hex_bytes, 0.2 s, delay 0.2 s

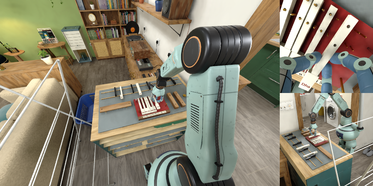R 131 606 457, -4 100 -2, 96 5 26, 14, tips 0 -18 147, 12 8 146, -10 7 146. Base. Head -14 49. Camera 687, 0 75 66, 100 0 0

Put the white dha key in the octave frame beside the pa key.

80581285D80C83F7E9FFF800800800800800800800800800800800800800800
